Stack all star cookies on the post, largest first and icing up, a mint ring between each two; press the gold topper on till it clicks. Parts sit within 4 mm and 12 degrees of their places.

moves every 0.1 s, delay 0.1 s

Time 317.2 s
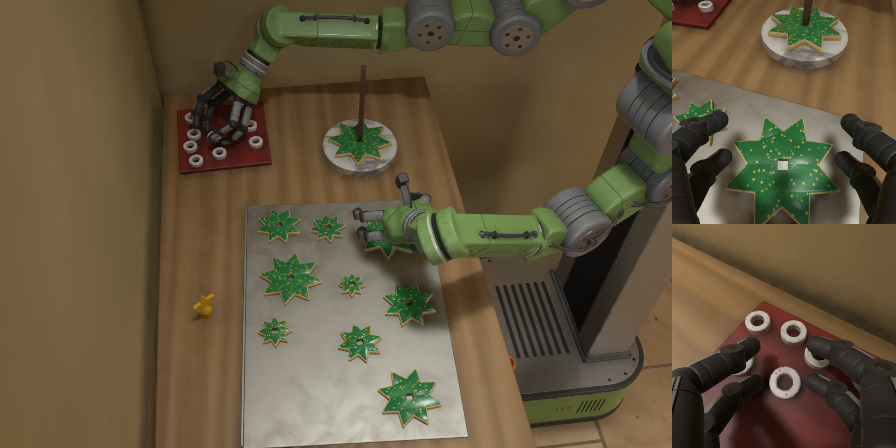C551 R438776540444564448432500573038t518473647i518527647m482527647r482473647e551730574 L528770480473564572594500535094t518555647i518446646m482446647r482555647e610758465

hold
R501501500t500503500i500497500m500497500r500503500
Rt500509500i500491500m500491500r500509500
Rt500504500i500497500m500497500r500503500
Rt500505498i500492498m500492498r500508498
Rt500505498i500492497m500491497r500509497
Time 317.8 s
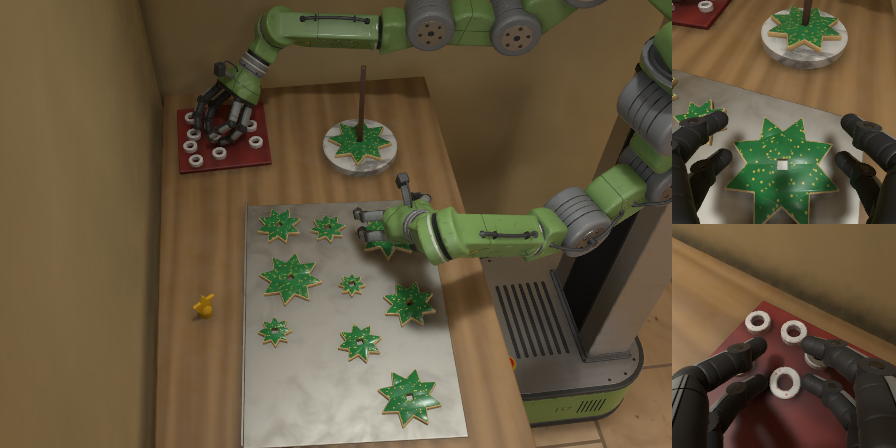C551 R438776540444564448432500573026t518479647i518522647m482522647r482477647e551730574 L528770480473564572594500535094t518555647i518446646m482446647r482555647e610758465

Ri500493498m500492498r500508498
hold
hold
hold
hold
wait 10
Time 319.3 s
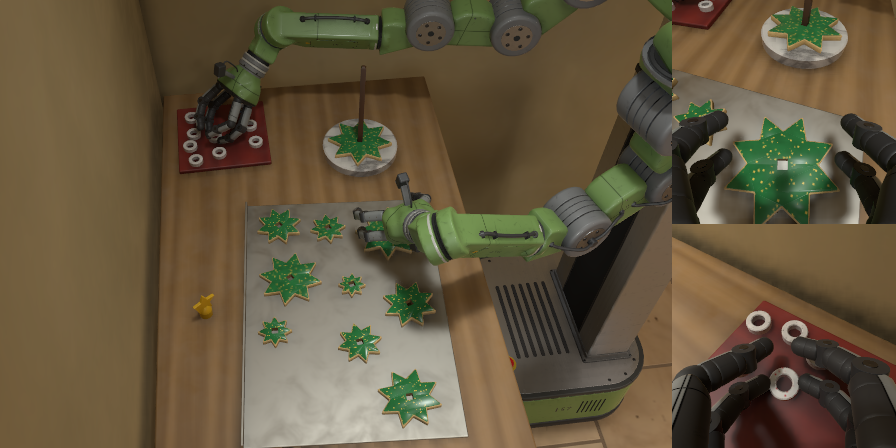C551 R438776540444564448432500573014t518484645i518514644m482520646r482480646e551730574 L528770480473564572594500535094t518555647i518446646m482446647r482555647e610758465

hold
hold
hold
hold
hold
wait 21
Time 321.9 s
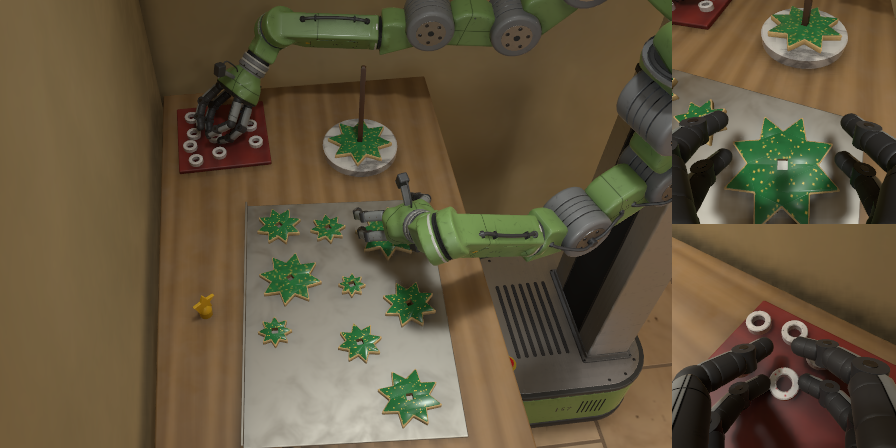C551 R438776540444564448432500573014t518484645i518514644m482520646r482480646e551730574 L528770480473564572594500535094t518555647i518446646m482446647r482555647e610758465

hold
hold
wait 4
R502500500
R502495500
R502489500
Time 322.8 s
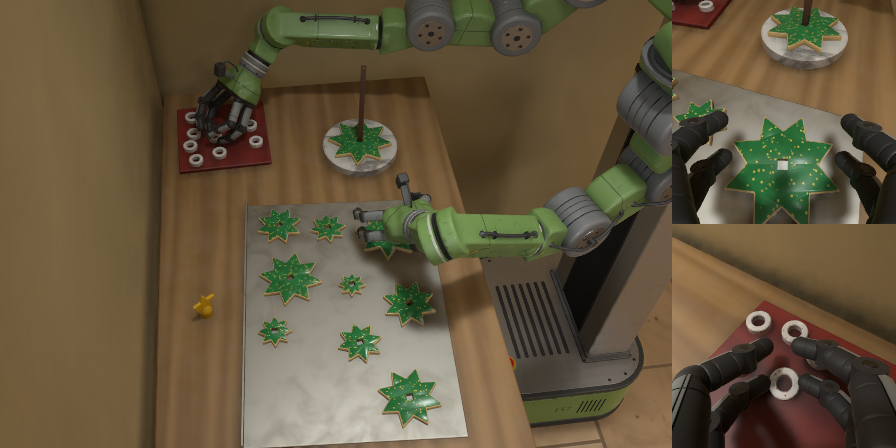C551 R439776540444564448432500573014t518484645i518514644m482520646r482480646e551730574 L528770480473564572594500535094t518555647i518446646m482446647r482555647e610758465

R503477500500499500500
R508468500500498500500i500501501m500495499r500506499
R520462499500496500500i500500501m500494498
R532462498500495500500i500499500r500506498
R538463497500495500500m500494498
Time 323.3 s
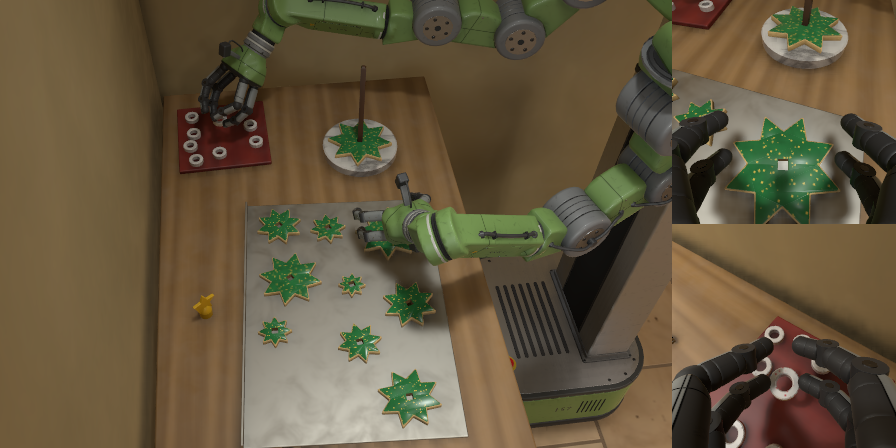C551 R446759539446564446429500570014t518484645i518514645m482520646r482480647e557727574 L528770480473564572594500535094t518555647i518446646m482446647r482555647e610758465

R541465497500495500500
R543467496500495499500
R543468496500494499500
R543469496500494499500
R544469497500495499500
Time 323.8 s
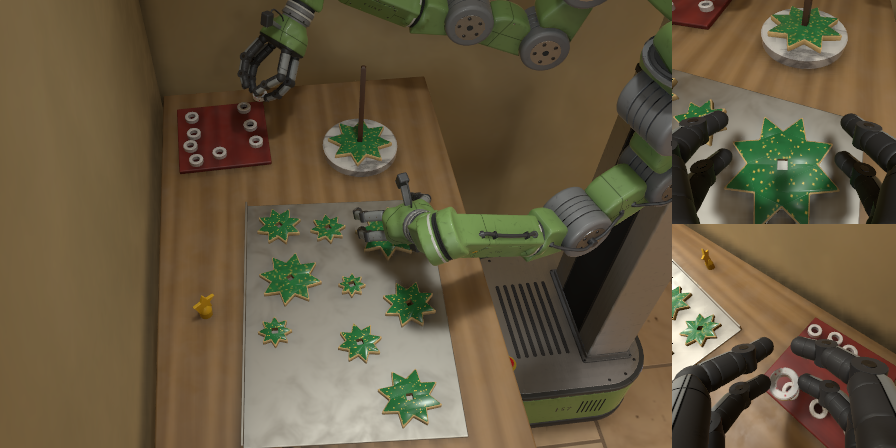C551 R467743538451565442423499564013t518484645i518514645m482520646r482480646e570727574 L528770480473564572594500535094t518555647i518446646m482446647r482555647e610758465

R545470497500494499500
R545470496499494499500
R545471496499494499500
R546473496500494499500
R547474496500494499500
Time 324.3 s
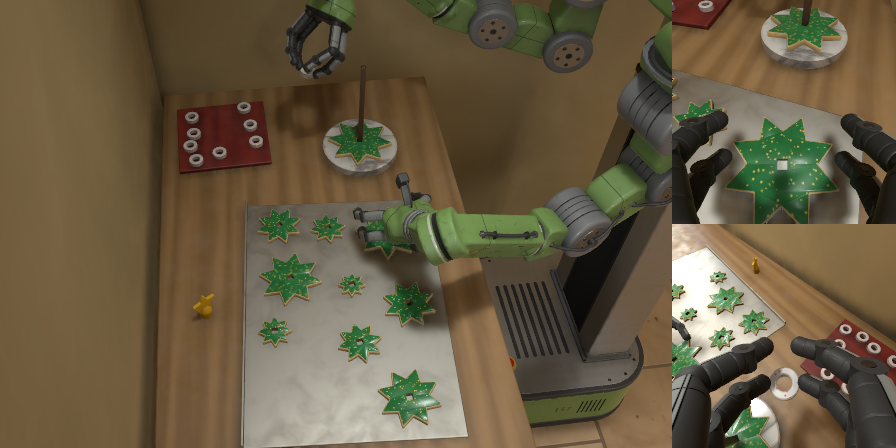C551 R491727535456564437418500557013t518484645i518513645m482520646r482480646e582729575 L528770480473564572594500535094t518555647i518446646m482446647r482555647e610758465

R546477496500495499500
R542485497500495499500
R536493497500495499500
R525500498500496499500
R515503499500497499500
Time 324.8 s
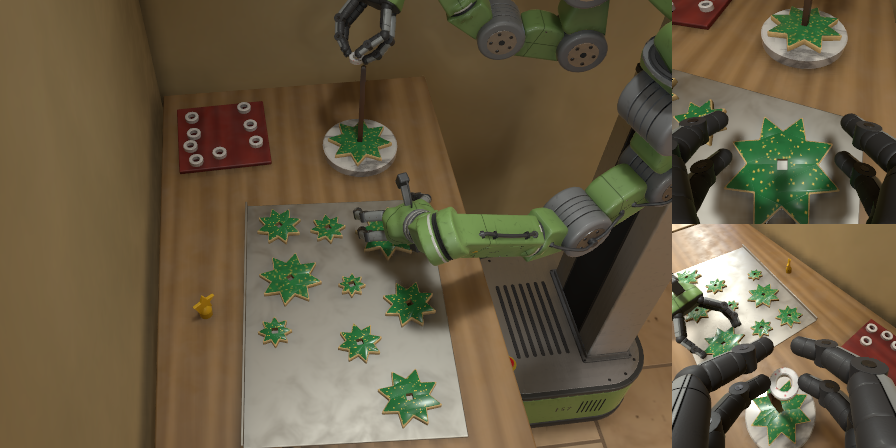C551 R514718533461564434414500550013t518484645i518513645m482520646r482480646e588737575 L528770480473564572594500535094t518555647i518446646m482446647r482555647e610758465

R507503499
hold
hold
hold
hold
hold
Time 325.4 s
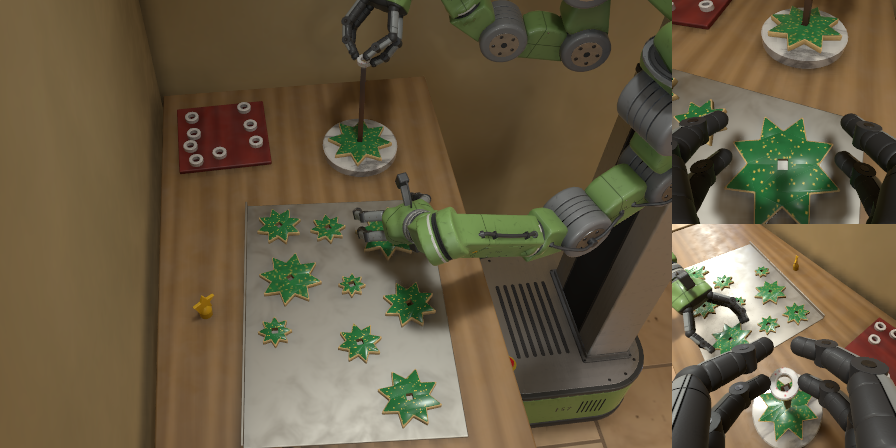C551 R516719533463565433413500549013t518484645i518513645m482520646r482480646e589737575 L528770480473564572594500535094t518555647i518446646m482446647r482555647e610758465

hold
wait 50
R501500502 L501507500
R501502503 L501513500
R501503502 L501515500
R501504501 L501513500
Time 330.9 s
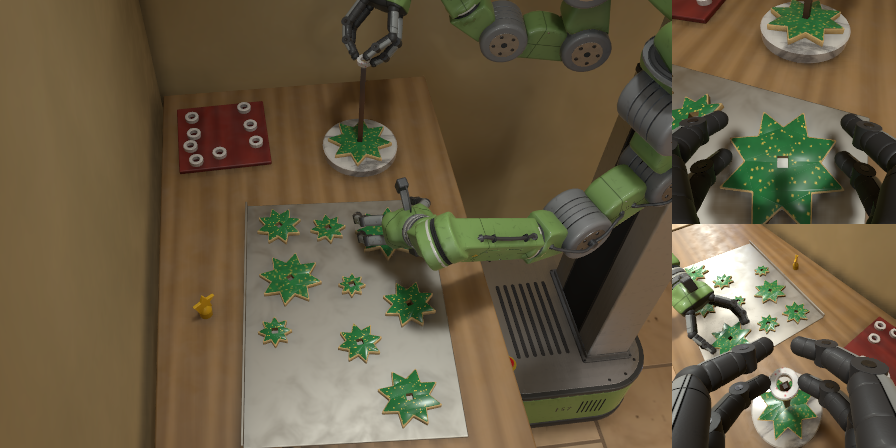C551 R516720534463565433413500549013t518484645i518513645m482520646r482480646e589738575 L528774480473564572594500535094t518555647i518446646m482446647r482555647e610759465

R501506501 L501508500
R501508500 L501504500t500497500i500503500m500503500r500497500
R501510500 L501502500t500491500i500509500m500509500r500492500
R501513500 Lt500488499i500512500m500512500r500488500
R501518500 Li500506500m500505500r500488500
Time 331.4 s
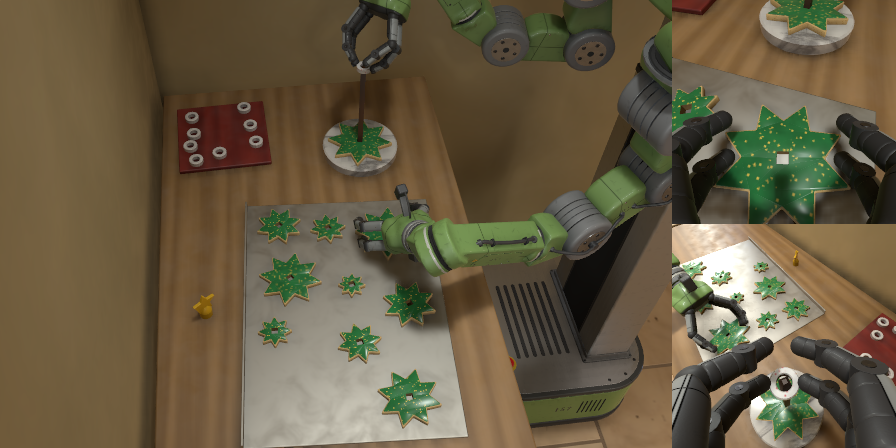C551 R516726534463565433413500549013t518484645i518513645m482520646r482480646e591742575 L528777479473564572594500535078t518547647i518453646m482451646r482551646e611761465

R501525500 Lt500495500i500505500m500501500r500494500
R501534501 Lt500506500i500504500m500505500
R501541501 Lt500505500i500506500m500508500r500493500
R501544501 L501499501t500501500i500509500m500512500r500489500
R501544500 L501495501t500496500m500512500
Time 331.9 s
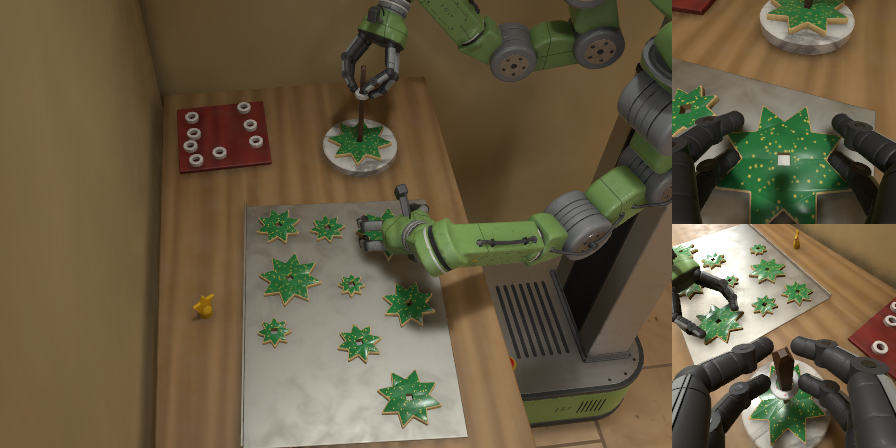C551 R516743534463565433413500549013t518484645i518513645m482520646r482480646e596751575 L528777479473564572594500535071t518547646i518460646m482453646r482549646e611761465

R501543500 L501487501500499500500
R502542501 L501480501500497500500t500499500i500501500m500510500r500491500
R502538501 L500474503500493500500r500490500
R501531501 L500470506500490500500m500511500
R501521501 L500469509500489500500
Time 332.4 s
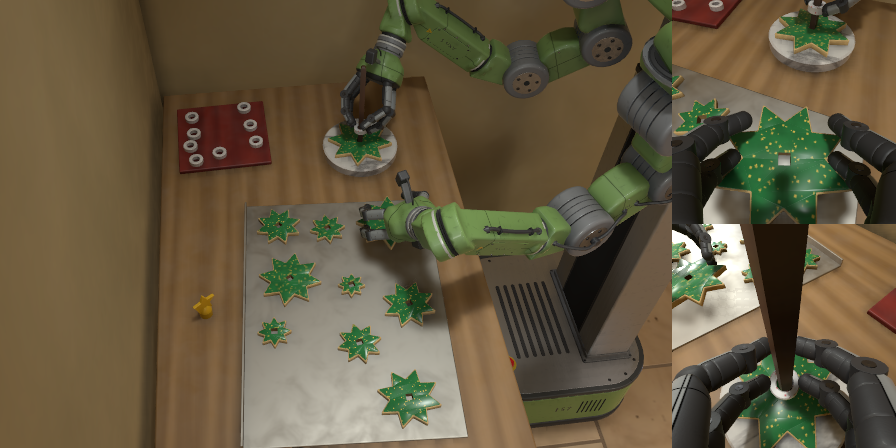C551 R516766534463565433413501549013t518484645i518513645m482520646r482480646e605762575 L527768480468564569591500542063t518544646i518466646m482453646r482548646e611758466

R501512501 L499470511500489500500
Rt500497501i500503501m500497499r500503499e494519500 L498471513500489500500
Rt500492501i500509501m500503500r500497500e492518500 L498472514501489500500
Rt500490501i500513501m500506500r500493500e493515500 L497472515501490501500
Rt500492501i500510501m500507500 L498472516500490501500
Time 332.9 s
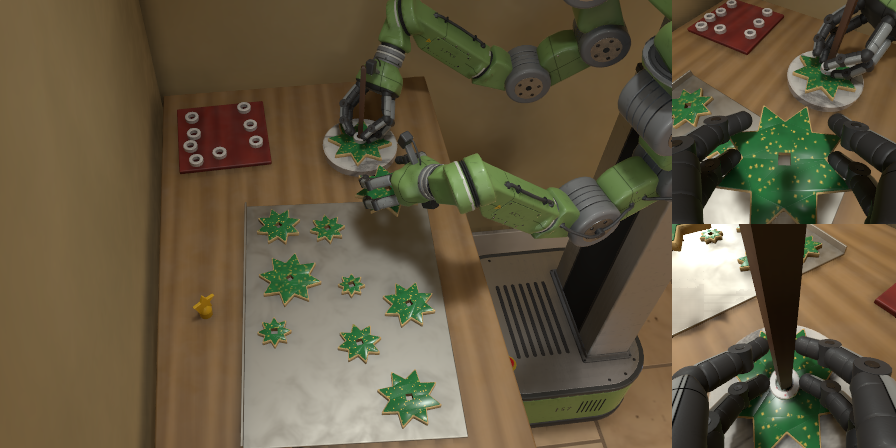C551 R515770534463565433413500549024t518479646i518519646m482522646r482478646e607766575 L526752487454564562580499560063t518544646i518466646m482454647r482548646e614756469

R501496500i500506501 L498472516500489500500
R501491500m500502500 L498472516500489500500
R501488500 L498473517500489500500
R502487502e497496500 L498474517500489500500e492495507
R506489509 L497474517500489501500
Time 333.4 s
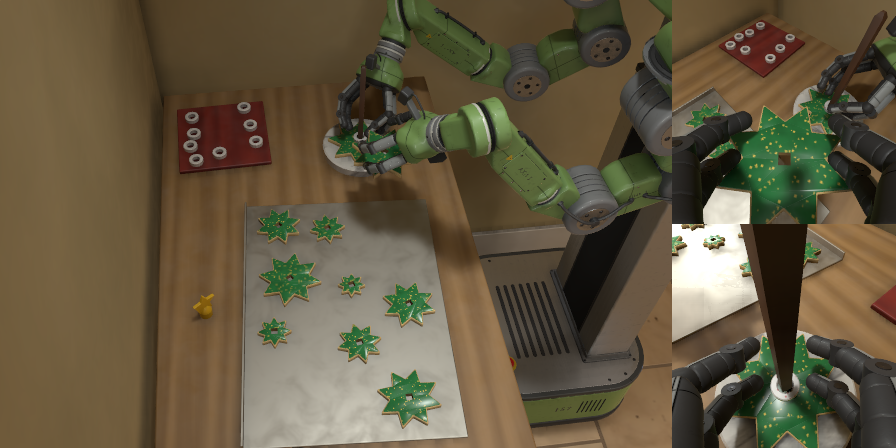C551 R516767534463565433413500549038t518473647i518527647m482527646r482473646e606764575 L524737496443565550566499575063t518544646i518466646m482454647r482548646e613752472

R510490518 L497474518500489501500
R511488528500502501500 L497474520500489500500t500499500
R507487535500505500500 L497476521500489500500
R488488530500508500500 L497478522500490501500
R467490521500510500500 L496480524500490501500
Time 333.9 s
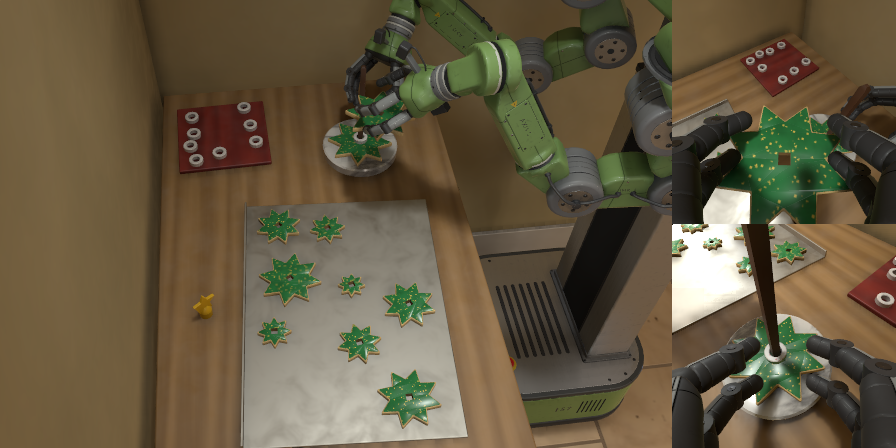C551 R519760548459564435416500554038t518473647i518527647m482527646r482473646e609762577 L521724506433565537548500588062t518543646i518465646m482454647r482548646e608746478

R455493511500511500500 L495484526500489500500
R451495505500511500500 L495488528500489500500
R451496502501511501500 L495492529500489501500
R452495502501512501500 L496496530501489501500
R452495502500512501500 L496501530501489500500
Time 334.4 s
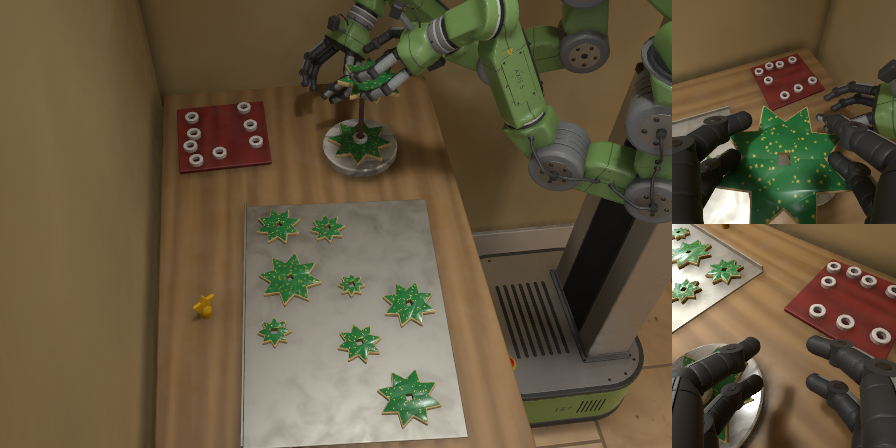C551 R490757553447565446429501571038t518473647i518527647m482527646r482473646e589757579 L517717523426564521527500596062t518543646i518465646m482454647r482548646e603740491

R452495503500512501500 L496503528500489500500
R452494507501512501500 L496504525500490501500
R453495510501511501500 L497503520500492501500
R457504512500511501500 L498502513500495500500
R462515514500512502500 L500501507500497500500
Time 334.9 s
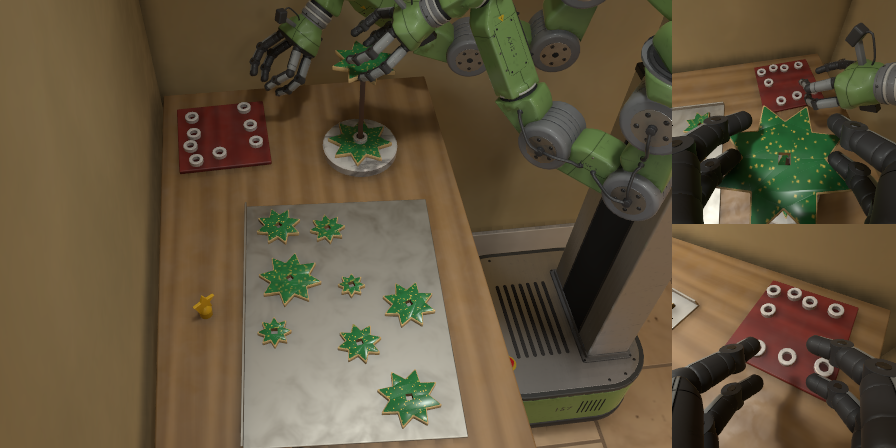C551 R464757559437565458445501583038t518473647i518527647m482527646r482473646e572749579 L514719535424565508510500599062t518543646i518465646m482454647r482548646e602738501

R470523512501511502500 L501500502
R479526508501510501500
R487521504500509501500
R493514502500507501500
R497507500501504501500
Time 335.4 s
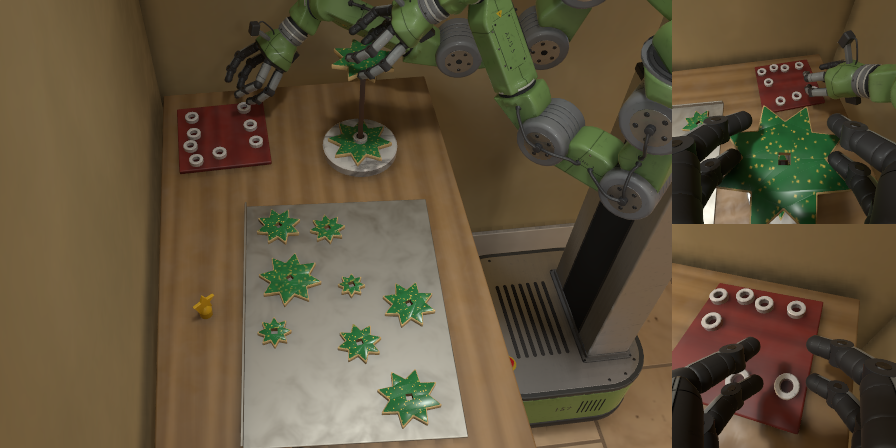C551 R453767564431565468459501591038t518473647i518527647m482527646r482473646e569751578 L514720536424564507509500600062t518543646i518465646m482454647r482548646e602738501

hold
R501499499
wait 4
R501499498 L502499498
hold
hold
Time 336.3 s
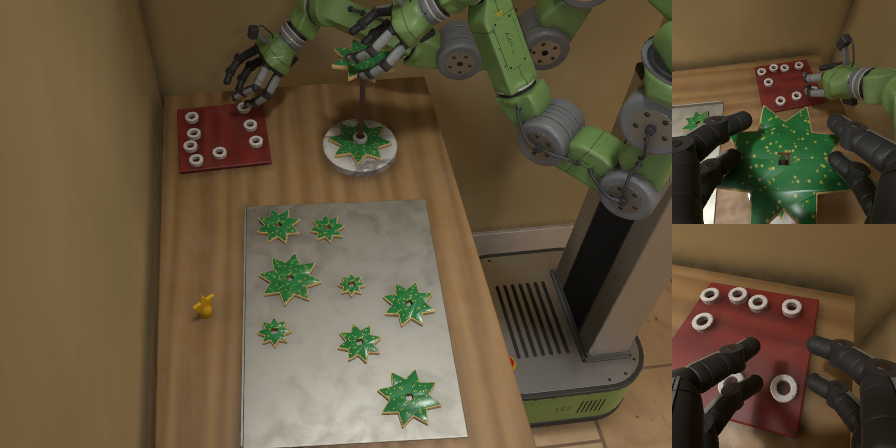C551 R452769563430564470461500592038t518473647i518527647m482527646r482473646e570752577 L514720535424564507509500600062t518543646i518465646m482454647r482548646e602738501

L501499499
hold
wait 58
R501506499500501500500 L501502499
R501513499 L502505499
R502514499e501502500 L502507499e500508500
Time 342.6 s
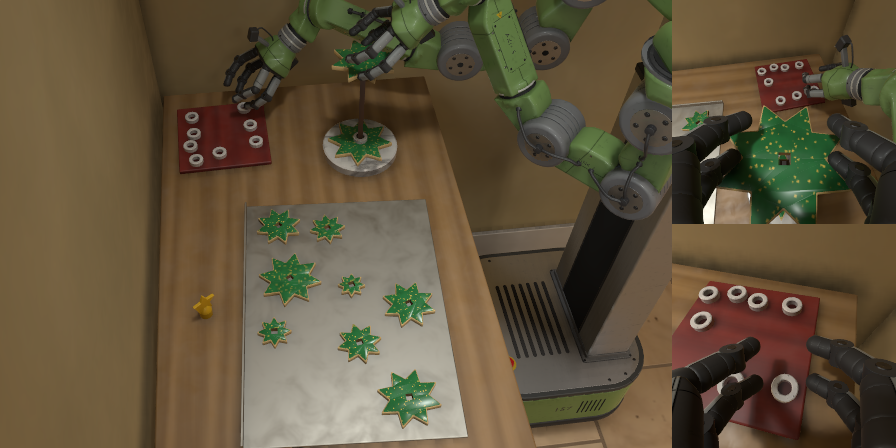C551 R452772563429565471462500592038t518473647i518527647m482527646r482473646e570753577 L514721535424564507509500600062t518543646i518465646m482454647r482548646e602739501

R502511499e502505500 L502508499500499500500e498505501
R501508499e500504500 L501510499e502508498
R501505499t500503500i500497500m500498500r500502500 L501513499
R501501499t500508500i500491500m500492500r500508500 L501517499
Rt500511500i500489500m500489500r500511500 L502524499
